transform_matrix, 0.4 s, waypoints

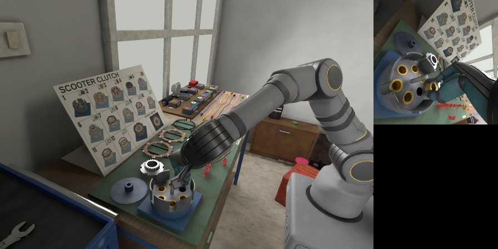R 469 227 907, -7 -21 -97, 87 -49 4, 7, tips 13 25 104, 13 52 105, 5 38 53. Base. Camera 303 620 1279, 35 -82 -45, -90 -42 7
matrix: 0.491 0.868 -0.075 0.469 0.842 -0.495 -0.213 0.227 -0.222 0.042 -0.974 0.907; gripper: 0.007; thumb: 0.013 0.025 0.104; index: 0.013 0.052 0.105; middle: 0.005 0.038 0.053
base: 0.000 0.000 0.000

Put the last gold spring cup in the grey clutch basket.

matrix: 0.506 0.859 -0.079 0.466 0.833 -0.510 -0.215 0.228 -0.225 0.043 -0.974 0.890; gripper: 0.000; thumb: 0.014 0.035 0.101; index: 0.015 0.043 0.102; middle: 0.005 0.038 0.054
